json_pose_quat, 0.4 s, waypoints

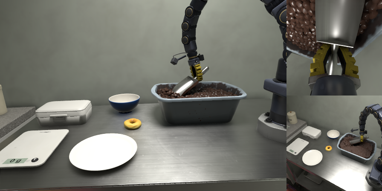R 234 -256 158, -23 11 -97, 19 -97 -15, 10. Camera 481 594 330, 0 -96 -28, -100 1 -4
{"arm": {"position": [0.234, -0.256, 0.158], "rotation": [0.065, -0.987, -0.102, 0.109], "gripper": 0.010}}

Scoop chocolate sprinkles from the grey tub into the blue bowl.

{"arm": {"position": [0.237, -0.256, 0.149], "rotation": [0.077, -0.989, -0.109, 0.064], "gripper": 0.002}}
